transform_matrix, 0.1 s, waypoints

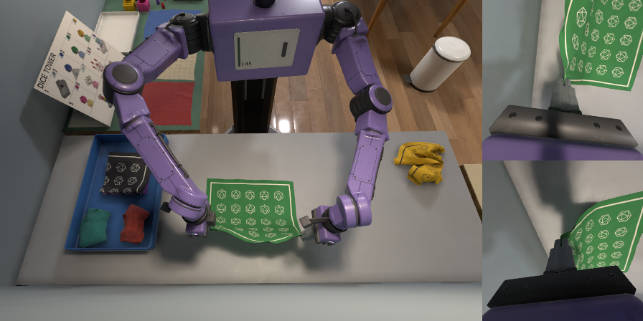R 641 -235 954, 18 6 -98, -98 14 -17, 2. L 684 71 954, 11 -36 -93, -98 11 -16, 2. Base. Camera 784 -129 1757, -42 3 -91, 9 100 -1
right matrix: -0.128 -0.975 0.180 0.641 -0.988 0.141 0.064 -0.235 -0.088 -0.169 -0.982 0.954; gripper: 0.002
left matrix: -0.165 -0.980 0.114 0.684 -0.927 0.115 -0.357 0.071 0.337 -0.164 -0.927 0.954; gripper: 0.002
base: 0.000 0.000 0.000

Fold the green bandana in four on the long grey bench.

right matrix: -0.128 -0.976 0.176 0.625 -0.988 0.140 0.060 -0.233 -0.083 -0.166 -0.983 0.955; gripper: 0.004
left matrix: -0.158 -0.981 0.114 0.668 -0.927 0.108 -0.360 0.072 0.341 -0.163 -0.926 0.954
base: 0.000 0.000 0.001
